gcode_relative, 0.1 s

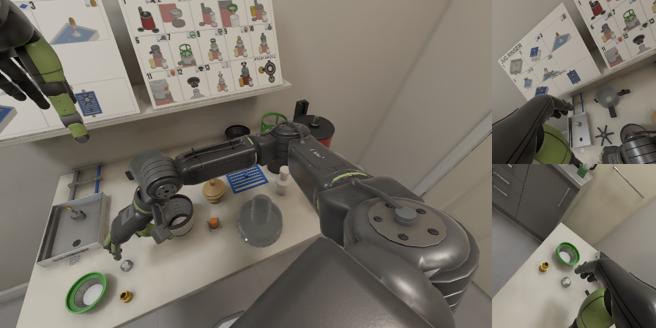R 398 11 114, 0 -2 -100, 32 95 -2, 96, tips 15 -14 122, 21 107 124, 4 107 125, -13 108 121, -28 105 102. L 426 -24 455, 0 0 -100, -100 0 0, 96, tips 15 12 123, 21 -106 124, 4 -106 125, -13 -107 122, -28 -104 102. Base. Head -40 46. Camera 85 -53 605, 53 -45 -72, -64 -77 0

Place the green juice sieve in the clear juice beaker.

T1 G91 G1 X3.8 Y23.4 Z-6.0 A0.2 B0.0 C0.5 S96.0
